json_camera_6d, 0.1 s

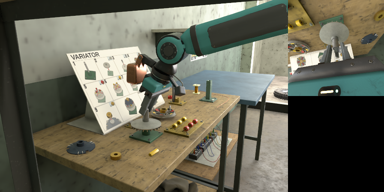R 7 44 783, -35 81 48, -57 22 -79, 29. Camera 344, -2 -97 -26
{"arm": {"position": [0.007, 0.044, 0.783], "rotation": [0.744, 0.548, -0.382, -0.570, 0.223, -0.791], "gripper": 0.029}}

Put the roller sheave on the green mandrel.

{"arm": {"position": [0.007, 0.029, 0.779], "rotation": [0.744, 0.548, -0.383, -0.571, 0.224, -0.790], "gripper": 0.029}}
